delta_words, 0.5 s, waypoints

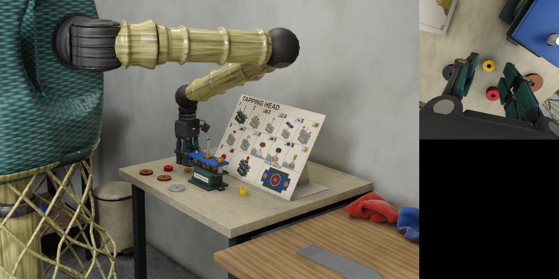R -76 654 2008, 0 100 0, -62 0 -78, 46. Base. Camera 708, 0 28 96, 100 -1 0

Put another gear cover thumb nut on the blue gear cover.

R down 32 tipaway 0 B500500500
